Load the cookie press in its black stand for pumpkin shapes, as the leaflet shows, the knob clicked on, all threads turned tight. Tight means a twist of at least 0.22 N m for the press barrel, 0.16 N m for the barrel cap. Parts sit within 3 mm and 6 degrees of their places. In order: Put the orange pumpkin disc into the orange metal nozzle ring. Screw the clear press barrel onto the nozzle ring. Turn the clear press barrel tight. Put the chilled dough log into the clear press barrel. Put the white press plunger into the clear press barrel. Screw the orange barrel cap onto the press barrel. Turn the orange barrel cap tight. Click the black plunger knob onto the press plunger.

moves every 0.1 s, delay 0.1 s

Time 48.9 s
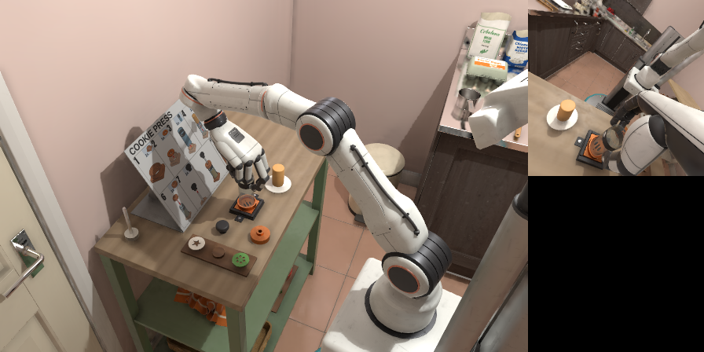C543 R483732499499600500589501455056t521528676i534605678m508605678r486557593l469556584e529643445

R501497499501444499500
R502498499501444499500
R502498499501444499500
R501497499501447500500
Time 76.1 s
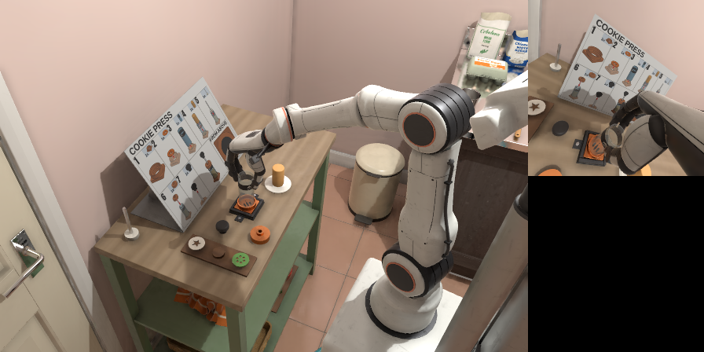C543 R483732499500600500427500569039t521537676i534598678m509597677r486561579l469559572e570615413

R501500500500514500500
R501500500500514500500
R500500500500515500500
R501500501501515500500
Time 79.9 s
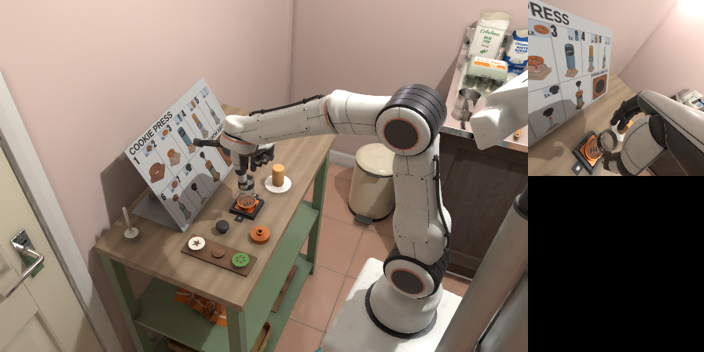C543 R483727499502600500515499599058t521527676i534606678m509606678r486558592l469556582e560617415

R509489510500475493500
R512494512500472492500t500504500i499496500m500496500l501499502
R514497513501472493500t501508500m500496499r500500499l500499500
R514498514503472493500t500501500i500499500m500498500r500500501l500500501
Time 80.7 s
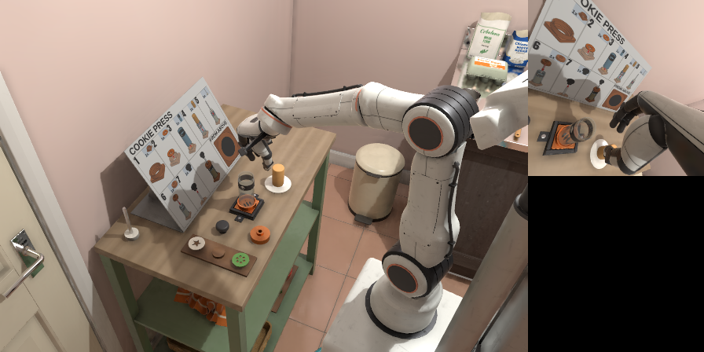C543 R494723510520597515438500579035t522541675i533596677m509597677r486558591l470556583e571615411

R511502508504482497500
R509502507504485498500
R508502506503486498500
R509502506503486498500
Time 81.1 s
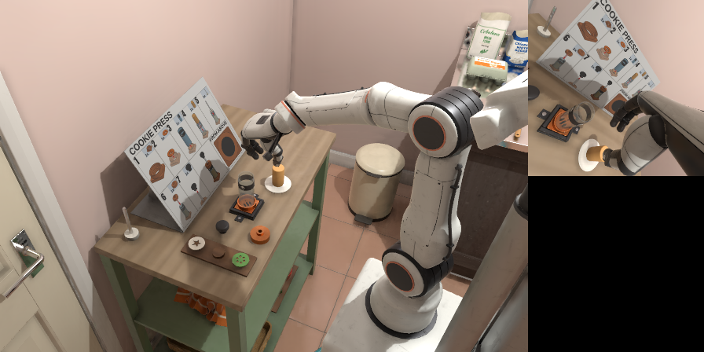C543 R498724515519595526419500559049t521532677i533601678m509602678r486557594l470556584e573615410

R508503506503487499500
R508503505503488499500
R507503505502489499500
R507503505502488499500
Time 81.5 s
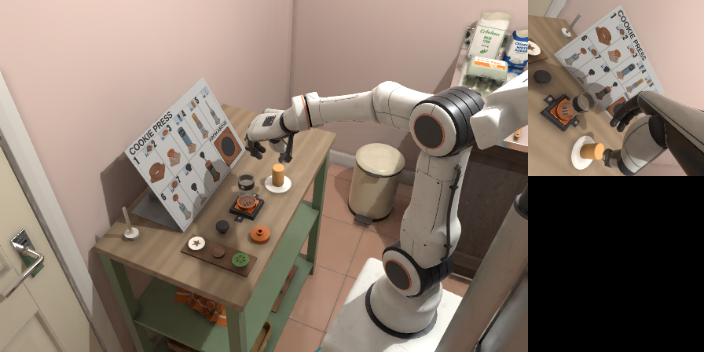C543 R501725517516593533410500545049t521531677i533601678m509602678r486557594l470556584e574615410

R507504505503488499500
R507504505504488499500
R507505505504487499500
R507506504503487499500
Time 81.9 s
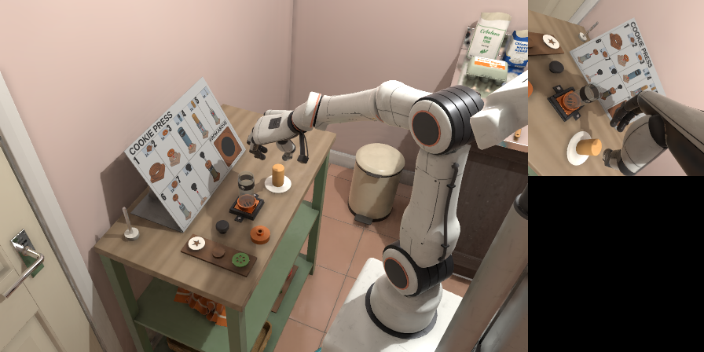C543 R504727520511591540403500526049t521531677i533601678m509602678r486557594l470556584e574615412

R507506505503488499500
R508509505504486499500
R509513506504484500500
R508514505504485500500
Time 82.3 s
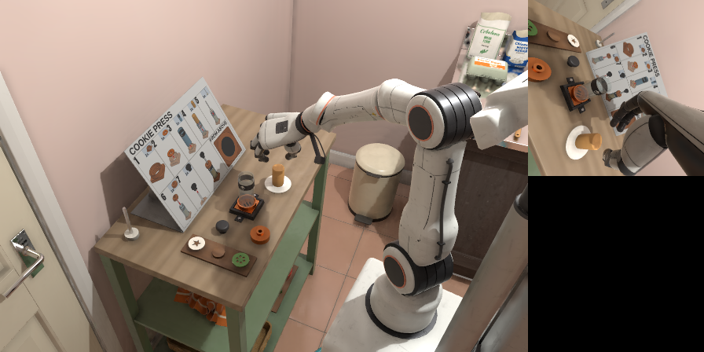C543 R507730523503588547400500505049t521531677i533601678m509602678r486557594l470556584e574615415

R505513503503488500500
R502510501502493500500
R501505500501497500500
hold
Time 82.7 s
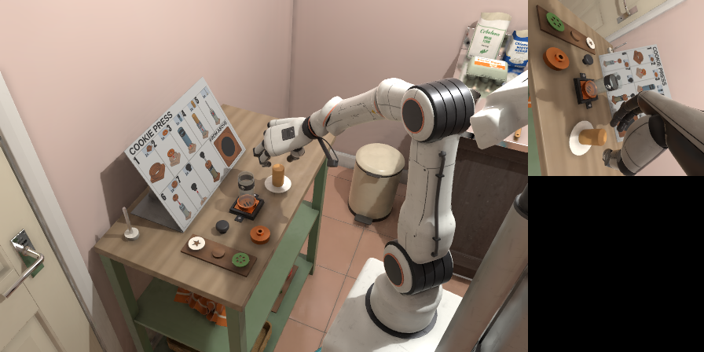C543 R508735524495586550401500490049t521531677i533601678m509602678r486557594l470556584e573616421

hold
hold
R500507500
R500514500
R500520499
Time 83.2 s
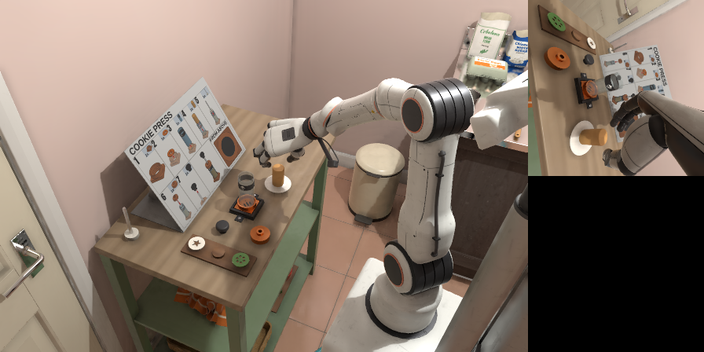C543 R508736524495586550401500490049t521531677i533601678m509602678r486557594l470556584e572617422

R500520499t501504500i500498500m500497500
R500518499t501506500i500493500m500491500
R500512500i500490500m500494500
Rt500504500i500496500m500494500
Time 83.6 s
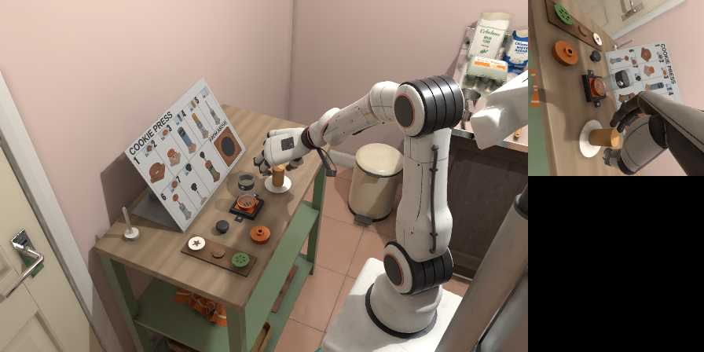C543 R508745524495587550401500490042t521535677i533599678m509598678r486557594l470556584e570618427

R501500499t500504500m500496500
Rt500501500i500499500m500499500
Rt500504499i500496500m500499499r500500497l500500498
Rt500507498i500495499m500497498r500500496l501500496
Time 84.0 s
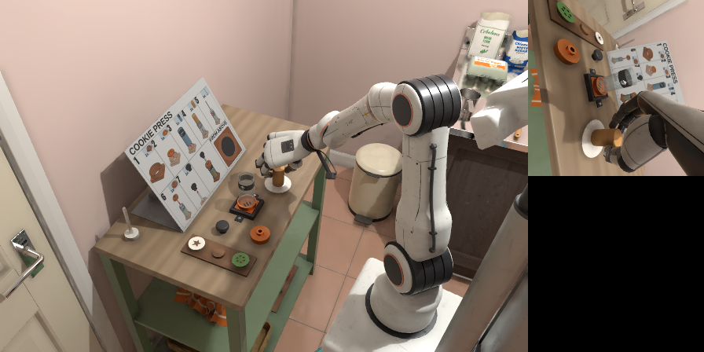C543 R508746524495587550401500490035t522538677i533595678m509592678r486557594l470556584e570618428

Rt500505499i500497499m500498499r500500496
R500498500t500506499i499495499m500496499r500500496l501501496
R500492500r500500496l501501496
R500483499r500501496
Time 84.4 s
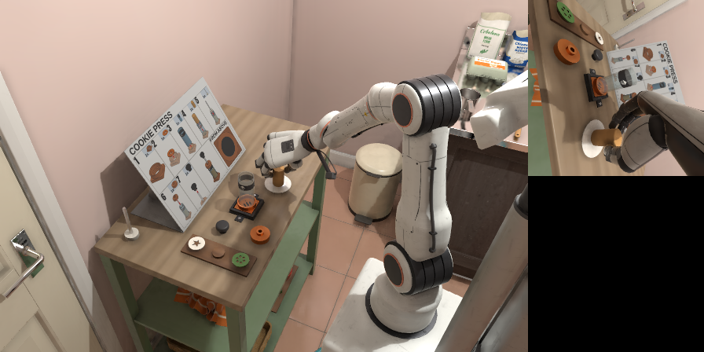C543 R508746524495587550401500490032t521539676i534593678m509591677r486557589l470556580e570618428

R498470496500499500500t501507498r500501496l500501497
R495461493500497500500
R490454487500496500500i500496499r499501496l500501497
R484452481500495500500t500508499i500495499m500497499l500501497
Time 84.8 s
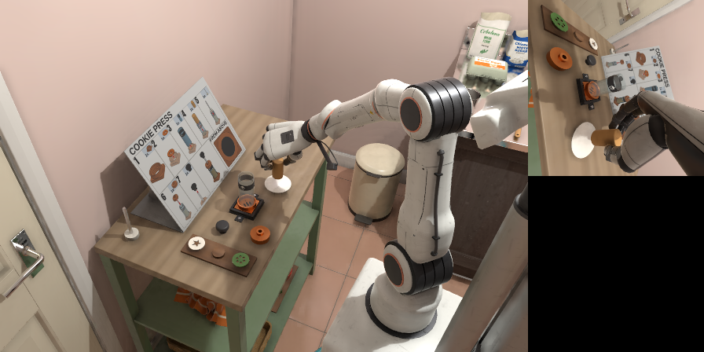C543 R507735523494586550401500488030t522540676i533592678m509590677r487558584l470558576e573616421

R479455476499494499500r499501497
R476460473499493499500i499494499m500496499r500502498l500501498
R474464470499493500500t501509498m499495499
R472469468499492501500i499494498r500502499
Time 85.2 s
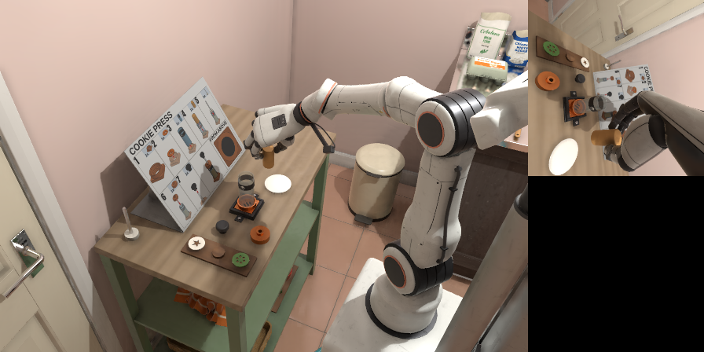C543 R498716513490586550402501479028t521541676i534591678m509590677r486559580l469559573e577614408

R474477471500492500500
R477486475500493500500t501507499i500495499m500498500
R483496481499494501500t501506499
R491503490499496501500i499496499
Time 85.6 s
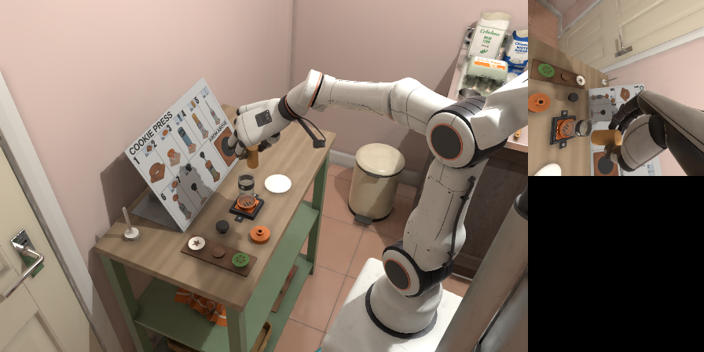C543 R486706501485586549405501469027t522541676i534590678m508589678r486561579l469559572e580614402

R497504496t500504499i499497499m500499499r499500501l501500501
Rt500503499r500499502l501499503
Rt500502500i500498500r500499504l501498504
Rm501500500r500499504l501498504
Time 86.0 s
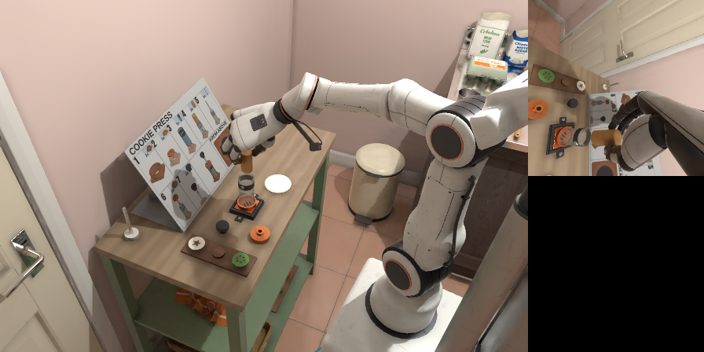C543 R484707498483586547406500465028t522541676i534590678m509589678r486560581l469559573e579614403

Ri500497499r500499504l501499503
Rt500502499i500498499r500499503l501499503
Rr500499503
R500499500m499500500l500500502
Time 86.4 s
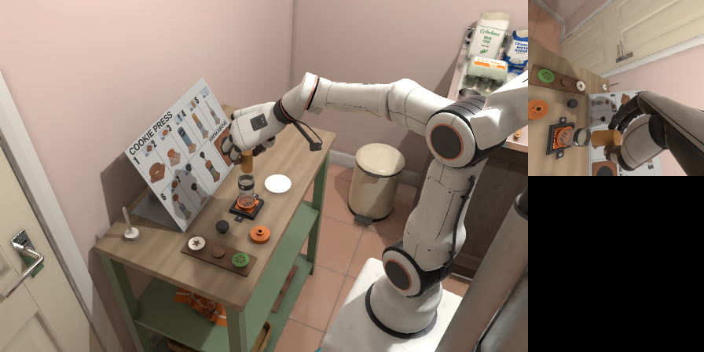C543 R484707498483586547406500465029t522540677i534590678m509590678r486559586l470557577e579614403

Rt500503500m499499500r500500502l500500502
Rt501507499i499496499m500498499r500500499l501500500
Rt501508498m500497499r500501496l500501497
Rl501501497
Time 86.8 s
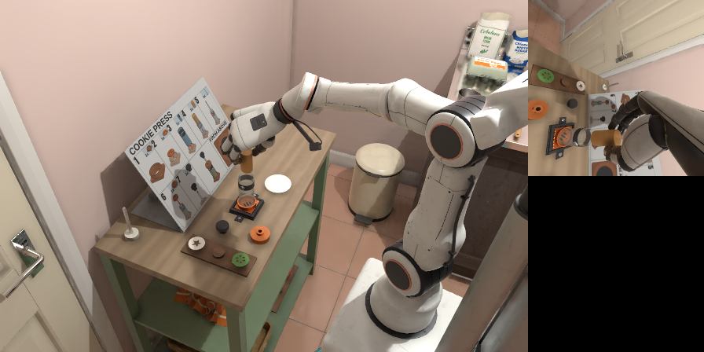C543 R483707498483586547406500465029t522540677i534591678m509589678r486558588l470556580e579614403

R500504500t501504499m500498500r500501497l500501497
R500513501499500501500t500504499l500500499
R500521501t500505499i499495499
R500525501i499496499
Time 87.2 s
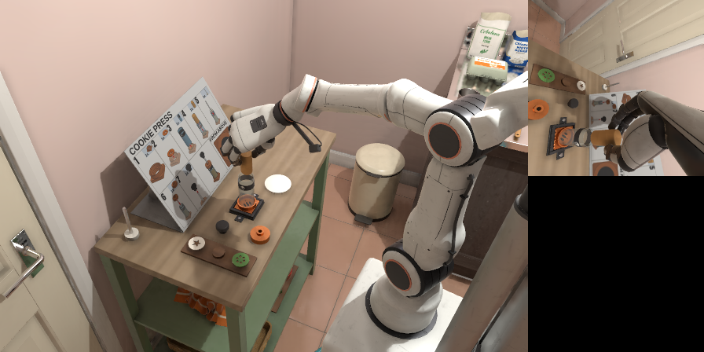C543 R483710498482587547406500465028t522541676i534590678m509589678r486559584l469558576e578614404

R500524500500499501500
R501521499t501504499
R501515499i500497499r499500501l501500501
R501511499t500503500m500499500r500499502
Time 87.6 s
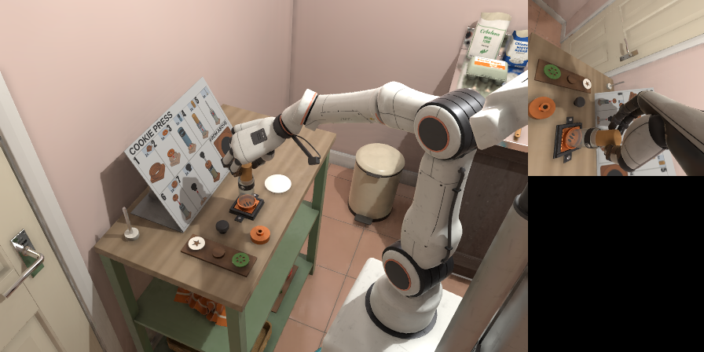C543 R483719498481587546406499465028t522541676i534590678m509589678r486559584l469557576e576615408

R500505499t500502500i500499500r500500501
R500502500500501500500t500501500i499500500m500501500r500500499l500500499
Rt500500499i500501500
Rt500499500i500502500m500502500
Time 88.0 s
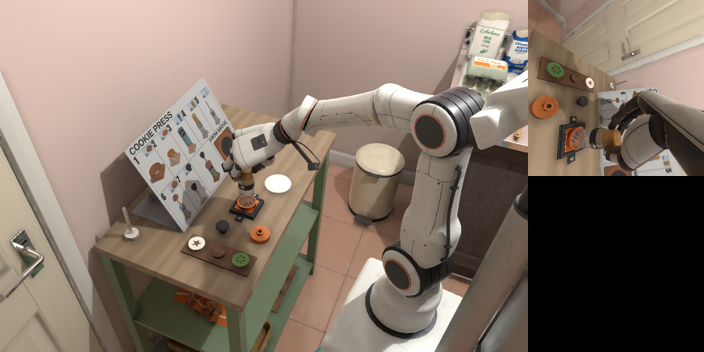C543 R483723498481587546406498465029t522540677i534591678m509589678r486559585l470557577e575615410

Rt500498500i500502500m500502500
R501499499t500497500i500503500m500503500
Rt500492500i500508500m500510500r500500503l500499502
Ri500508500m500510500l500500504
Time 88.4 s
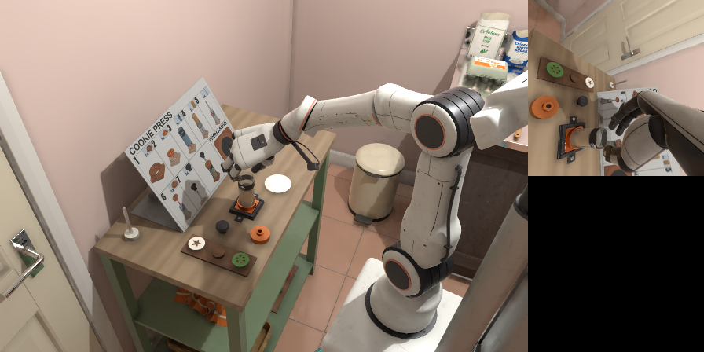C543 R483723498482587546406499465034t522538677i534593678m509592678r486559584l469557576e575615410

Rt500496500l500500504
Rr500500503l500500504
hold
Rr500500503l501500502
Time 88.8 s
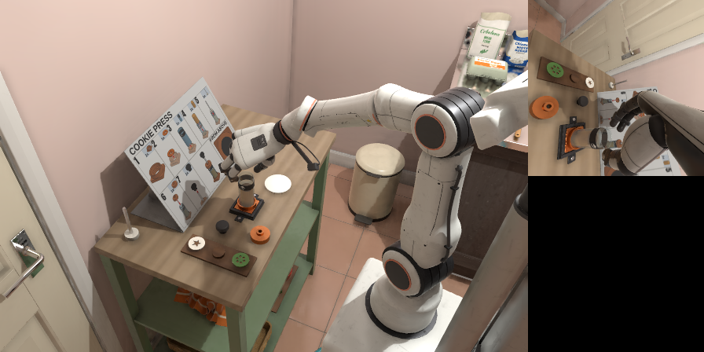C543 R483724498482587546406499465049t522531677i534601678m509602678r486559588l469557581e575615410

R501498500r500500503l501500502
R500490499500502500500
R499482497499504500500r500499502l501499501
R494480491498508499500l501499501
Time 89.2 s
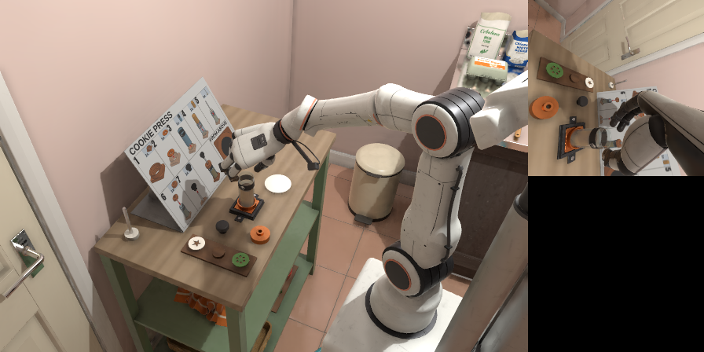C543 R483723498482587546406499466050t522531677i534601678m509602678r486559591l469557583e575615409

R488482487497511499500r500499502
R485482484496513499500
R484484484496513499500t500506500i500494500m500493500
R483488486497513500500t500511500i500488500m500488500
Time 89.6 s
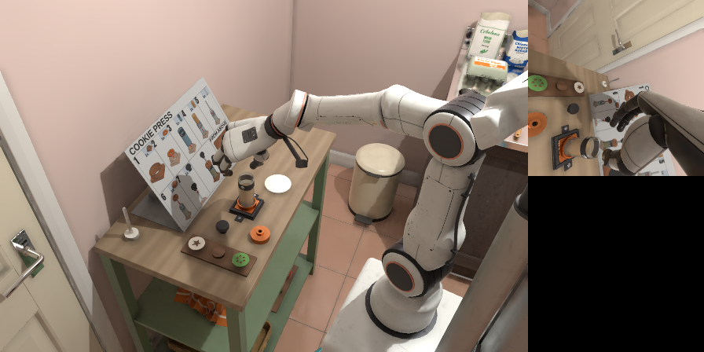C543 R479714493491589544402499481050t522531677i534601678m509602678r486557594l470556585e579614403

R482491487497512500500t500511500i500493500m500493500
R481491487496512501500t500503499i500498499m500498499r500500499l500500499
R481492487496512501500t499500500i500497500m500497500r499500500l500499500
R479493487497512501500i500499500m500499500l500500501
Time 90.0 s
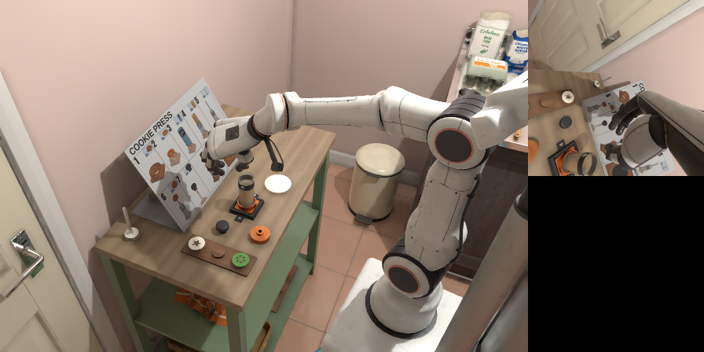C543 R472710487499591541400499500030t522542676i534592678m509593678r486557594l470556584e579614403

R478494487497512501500t500504499i500498499m500497499r500500499l500500499
R477494488496512501500t500501500i500499500m500499500r501500500l501500500
R477495489496513501500t500501500m500499500
R473495488496515502500t500503500i499498500m500498500r500500498l500500499
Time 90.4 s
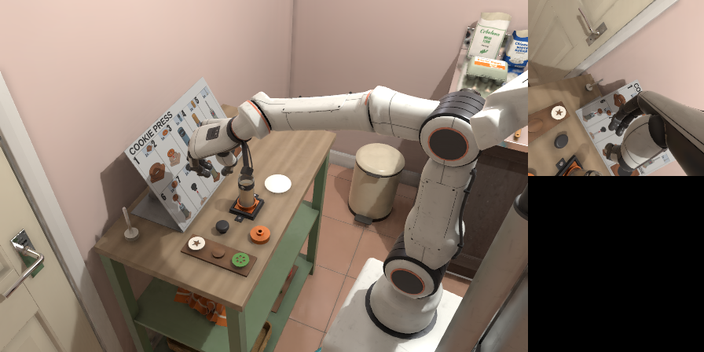C543 R462708482506593535402499518026t521543676i534590677m509590678r486557593l470555584e575614405

R467495486496518502500t500500501i500499500m500499500r499500500l500501500
R463496485495520503500t500501500i500499500
R457498485494522504500i500501500m500501500l500500501
R453499485494524504500r500500501
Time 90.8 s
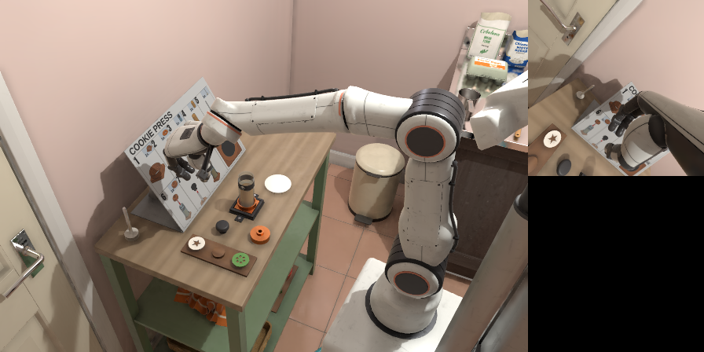C543 R448706475512596526410499544024t521543677i534589678m509588678r486557593l470556584e565616409

R451502486494525505500
R450505488495525506500
R450508491496525506500
R452511493496525506500l501500500
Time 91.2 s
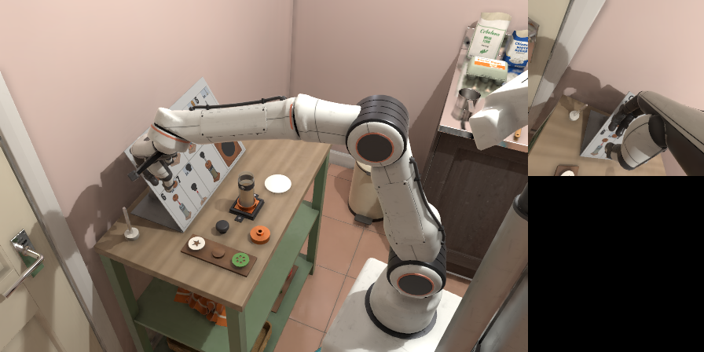C543 R427707469512599511433500574024t521544676i533590678m509589678r486557594l469555585e543623413

R453516496496526507500
R458520499497524507500
R468524503498520506500
R479524504499515505500
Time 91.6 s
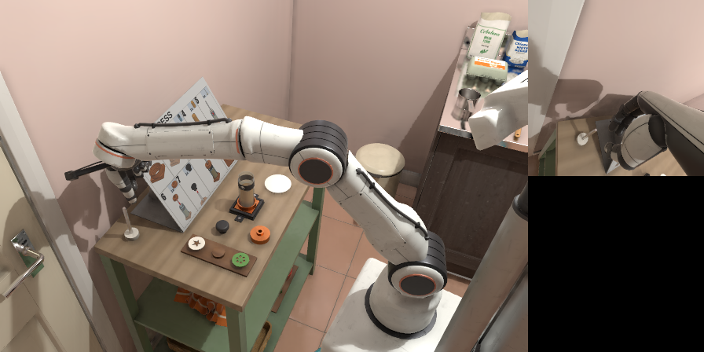C543 R408713466507600502462500593024t522544676i533590678m509589678r486557594l470556585e519639415

R489519505500509504500
R496513503500505503500
R500506502
hold
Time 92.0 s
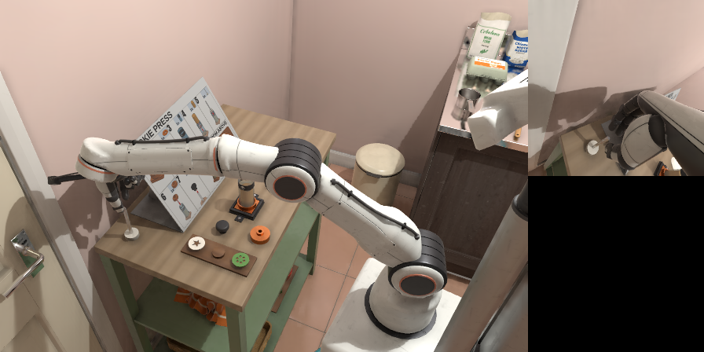C543 R399723467501600500483500598024t522544676i533590678m509589678r486557594l470556585e511648416

hold
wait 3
R503498501
hold
hold
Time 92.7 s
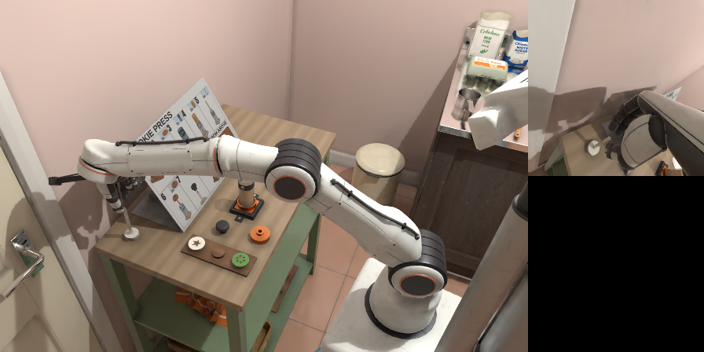C543 R399724467500600500483500598024t522544676i533590678m509589678r486557594l470556585e511648416

hold
R502505503
R503513506
R503519505
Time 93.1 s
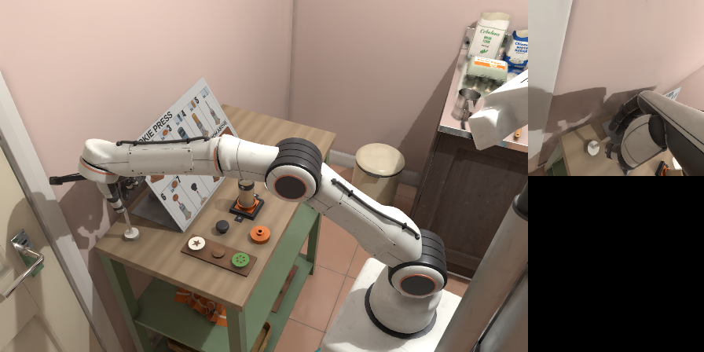C543 R399725468500600500483500598024t522544676i533590678m509589678r486557594l470556585e511648416

R502521502
R502517500
R502511500
R501504500
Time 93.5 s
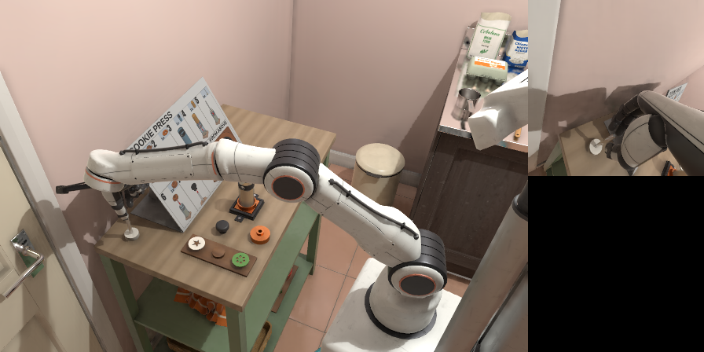C543 R400733469500600500483500598024t522544676i533590678m509589678r486557594l470556585e510649417

hold
hold
Rt500501500i500498500m500497500
Rt500504500i500496500m500495500
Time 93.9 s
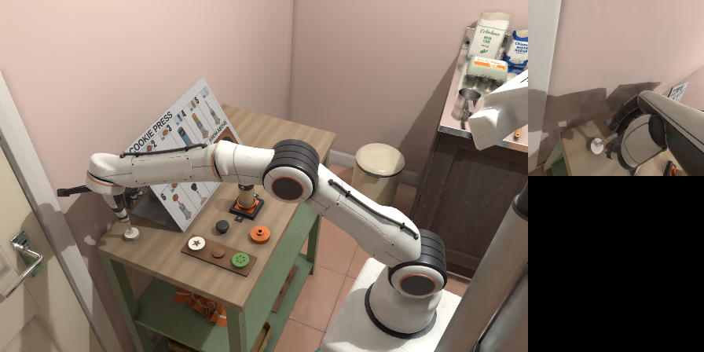C543 R399735469500600500483500598024t522544676i533590678m509589678r486557594l470556585e510649417

R502499500i500496500m500495500
Rt500503500i500496500m500495500
Rt500503500i500496500m500495500
Rt500503500i500496500m500495500
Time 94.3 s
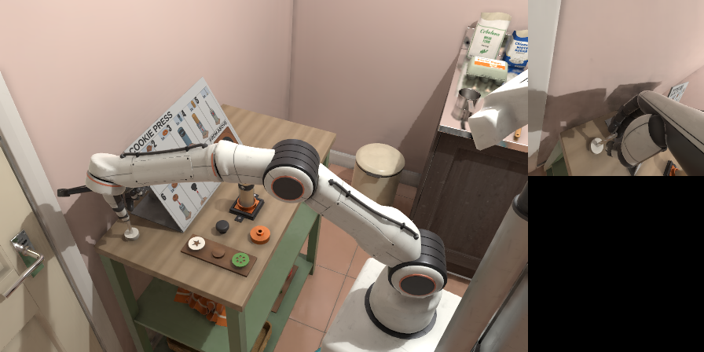C543 R400735469500600500483500598014t522548676i533584678m509582678r486557594l470556585e510649417

Rt500503500i500495500m500495500
Rt499503500i500495500m500495500
Rt499503500i500495500m500495500
Rt500503500i500495500
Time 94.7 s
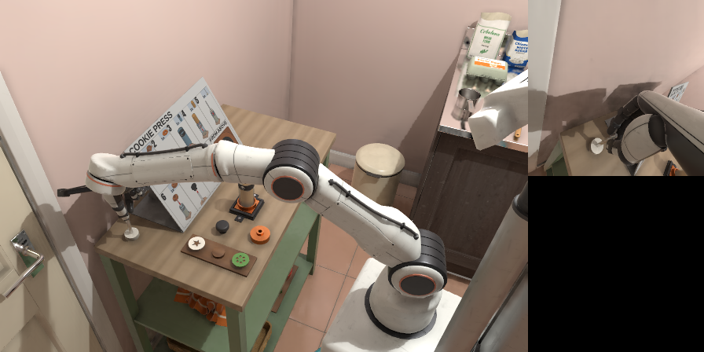C543 R400735469500600500483500598004t521552676i533578678m509576678r486557594l470556585e510649417

Rt500504500i500495500
Rt500502499i500499499m500499499r500500499
Rt501504498i499499498m500497498r500500496l500500497
Rl501500496
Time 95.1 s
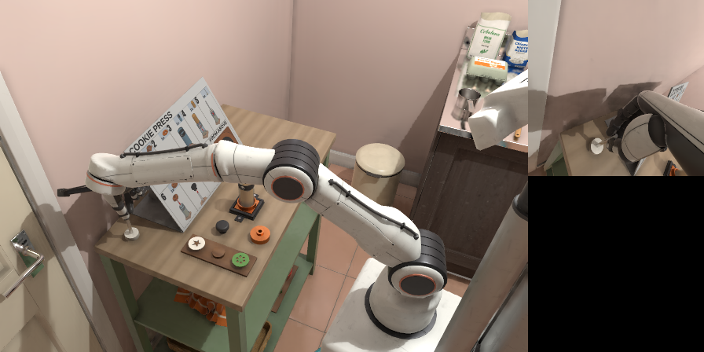C543 R400735469500600500483500598000t521554676i534576678m509574678r486557593l470555585e510649417

Rt501505499i499497499r500500496
Rt500502500i500497500m500498500r500500496l501501496
Rr500501496
hold
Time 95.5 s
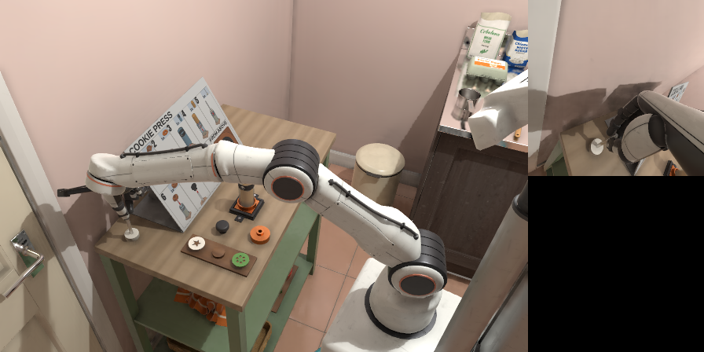C543 R400735469500600500483500598000t521554676i534576678m509573678r486557588l470556579e510649417

Rt500503499r500502498l500501499
hold
hold
R501498500
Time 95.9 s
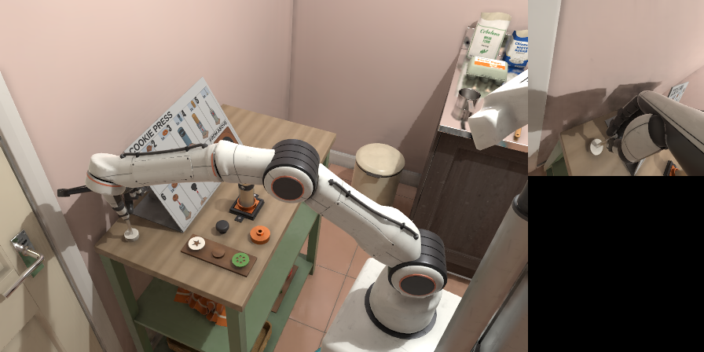C543 R400735469500600500483500598000t521554676i534575678m509573678r486559585l470557578e510649417

R501493500
R503487499
R510483494
R518481488
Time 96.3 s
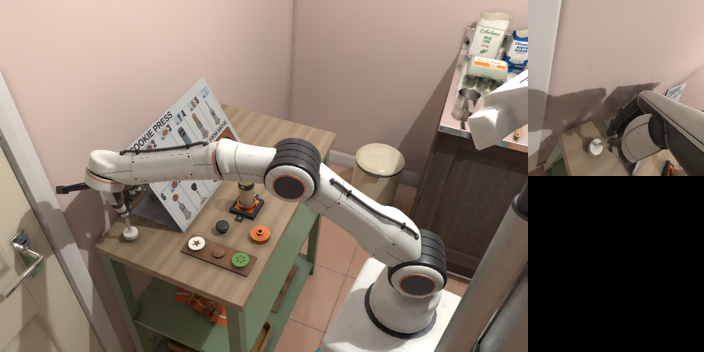C543 R400732469500600500483500598000t521554676i534575678m509573678r486559585l470558578e511648417

R527479485
R535478486t500504499
R539478489t500505499m499498499l500500499
R540479493m499497499r500501498
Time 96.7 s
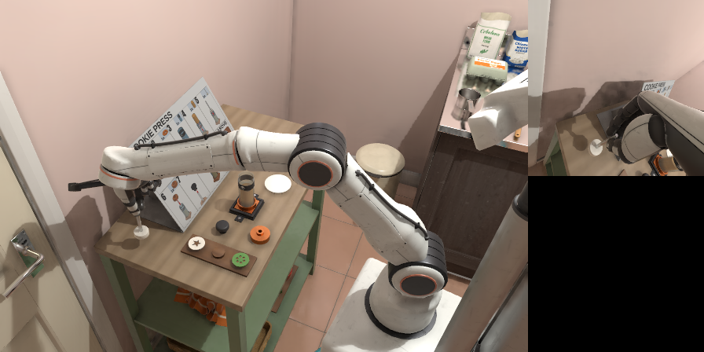C543 R410724463499600500483500598000t521554676i534575678m509573678r486559585l470558578e521636413

R541480496i499497499l501500498
R542480500t501505499
R543480503m500498499r499500499
R542481505
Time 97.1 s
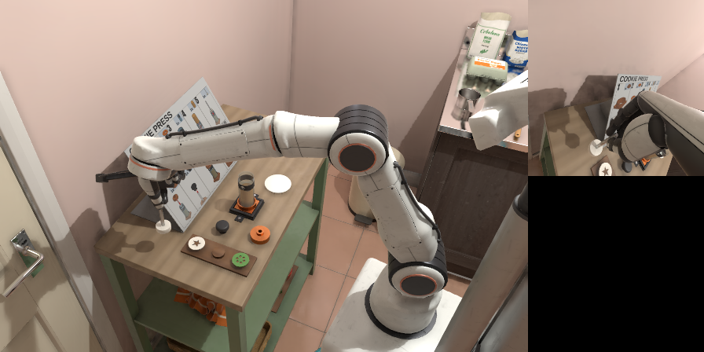C543 R430714461499600500482499598000t521555676i534576678m509571678r486559583l470558576e538625410

R542481508
R541481511
R541482513
R540482515
